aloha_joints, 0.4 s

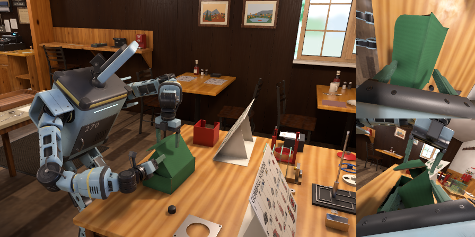R joints 82 37 -51 79 145 -63 61, 570 -94 144, -5 100 0, 83 4 55, 71. L joints 140 7 -102 71 110 -87 -26, 564 4 190, -1 -1 -100, 100 4 -1, 92. Torso joints 333. Base. Camera 1255 -1023 759, -49 80 -34, 85 53 1
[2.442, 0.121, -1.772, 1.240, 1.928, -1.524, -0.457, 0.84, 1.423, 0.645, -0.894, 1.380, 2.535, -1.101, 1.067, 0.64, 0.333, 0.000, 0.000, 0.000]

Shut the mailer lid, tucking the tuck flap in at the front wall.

[2.352, 0.060, -1.770, 1.047, 1.956, -1.583, -0.580, 0.57, 1.425, 0.647, -0.896, 1.383, 2.535, -1.101, 1.073, 0.59, 0.333, 0.000, 0.000, 0.000]
